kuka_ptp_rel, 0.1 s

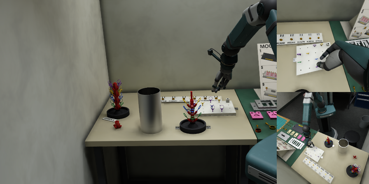R joints 25 33 95 31 65, 621 -217 119, 27 48 -84, 18 -88 -44, 4, tips 15 33 124, 16 60 125, 6 44 74. Torso joints 577. Base. Camera -373 868 653, 79 -51 -34, -57 -82 -8

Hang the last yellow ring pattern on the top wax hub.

PTP_REL {A1 0.66, A2 1.85, A3 -1.81, A4 -2.49, A5 -7.34}
